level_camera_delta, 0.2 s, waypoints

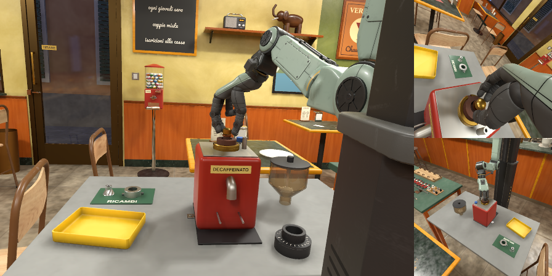R 67 137 793, 0 100 -1, -74 0 67, 31, tips 19 31 149, 31 81 150, 8 81 150, -13 50 76. Camera 418, 1 21 98, 100 -5 0

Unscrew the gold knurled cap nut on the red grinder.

R500499501501532500499t500500500i500501500m500500500r500499503
